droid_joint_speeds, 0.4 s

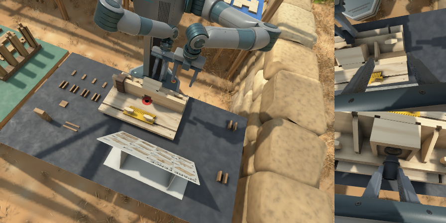R joints 105 -10 -110 126 -111 93 -32, 442 83 907, 57 -10 -82, -18 -98 0, 33. L joints 108 44 -91 111 -74 96 -123, 545 220 1060, -1 0 -100, 19 98 0, 80. Torso joints 659. Base. Camera 1116 159 1748, -49 3 -87, -18 98 13

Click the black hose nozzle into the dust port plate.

[0.00, 0.07, -0.01, -0.04, -0.01, -0.05, -0.10, 0.82, 0.00, 0.00, 0.00, 0.00, 0.00, 0.00, 0.00, 0.38, 0.000, 0.000, 0.000, 0.000]
